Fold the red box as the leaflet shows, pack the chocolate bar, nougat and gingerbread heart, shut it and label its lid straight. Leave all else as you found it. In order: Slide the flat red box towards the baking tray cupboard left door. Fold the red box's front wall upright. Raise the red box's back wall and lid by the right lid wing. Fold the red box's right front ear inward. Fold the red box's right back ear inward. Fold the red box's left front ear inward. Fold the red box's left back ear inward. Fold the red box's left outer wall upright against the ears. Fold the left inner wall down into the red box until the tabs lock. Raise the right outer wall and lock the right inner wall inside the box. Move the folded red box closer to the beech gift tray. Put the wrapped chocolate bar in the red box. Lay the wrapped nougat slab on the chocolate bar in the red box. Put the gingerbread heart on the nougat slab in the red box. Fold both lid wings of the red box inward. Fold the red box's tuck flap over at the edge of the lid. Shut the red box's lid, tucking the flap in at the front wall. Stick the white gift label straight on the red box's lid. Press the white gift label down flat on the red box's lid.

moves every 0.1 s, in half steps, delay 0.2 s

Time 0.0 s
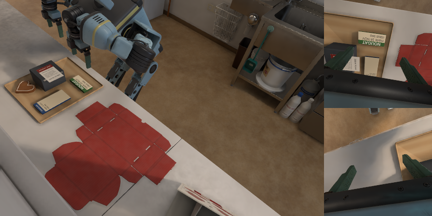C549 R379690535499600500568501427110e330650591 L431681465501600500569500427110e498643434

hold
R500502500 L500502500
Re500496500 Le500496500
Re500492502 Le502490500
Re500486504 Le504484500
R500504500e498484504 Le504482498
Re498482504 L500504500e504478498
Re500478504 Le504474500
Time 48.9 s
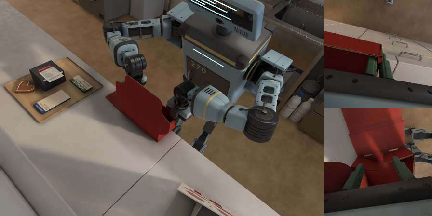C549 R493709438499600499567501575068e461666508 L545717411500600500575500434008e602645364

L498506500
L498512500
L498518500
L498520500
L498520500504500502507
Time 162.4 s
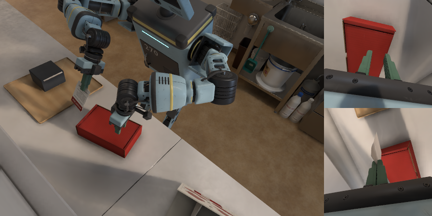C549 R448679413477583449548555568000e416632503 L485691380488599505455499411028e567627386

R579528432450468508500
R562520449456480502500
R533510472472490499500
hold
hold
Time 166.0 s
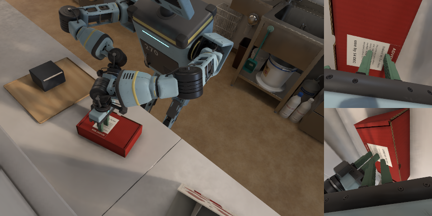C549 R463695414490566425546570555013e410650507 L466708391499600497457497410028e540633393

R402468505530550456536e491474522 L500508500500500500500
R402468503530552458500 L504484510494500502500
R416472502526544465514 L511474523492500504491e516468501
R440478503519532475500 L520482543e520466499
R466488504511520485500 L527500551498500502487e518478497
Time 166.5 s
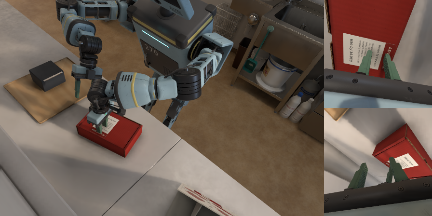C549 R437686416493587450589528537059e408644512 L466705391499600497457497410028e541631393

R486496501 L524510545498500500500e512488499
L516518531498500500500e504496502
L509528518e496504500
L502524508e498508498
L500508502
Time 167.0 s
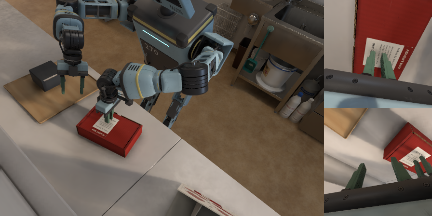C549 R431683416496590457595517527060e409644511 L471707401497600494457493410015e543628393

L500496502500500500500
L502474500
L520450493500500500516
L553436483
L579436474500500500529e587464486
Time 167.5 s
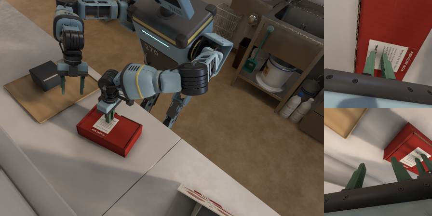C549 R431683416496590457595518527060e408644511 L471705402497600494457493410015e546626392

L589436470e598464489
L589436472500500500520e600472493
L585436472e598480497
L575448476500500498509
L553464483
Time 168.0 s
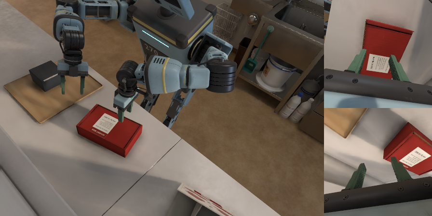C549 R431683416496590457595518527060e408644511 L493687395496600494457493410065e572618390

L528480491
L510492496
hold
hold
hold
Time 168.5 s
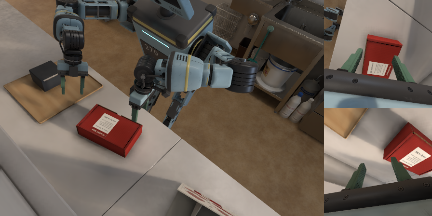C549 R431683416496590457595518527060e408644511 L503681392497600494457493410070e580618390

hold
hold
hold
hold
hold
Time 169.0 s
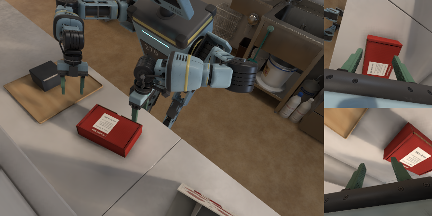C549 R431683416496590457595518527060e408644511 L503681392497600494457493410070e580618390

hold
hold
hold
hold
hold
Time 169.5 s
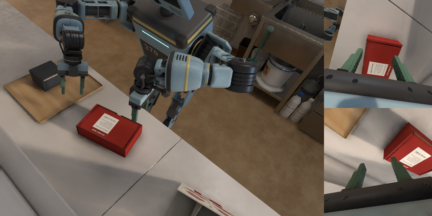C549 R431683416496590457595518527060e408644511 L503681392497600494457493410070e580618390

done
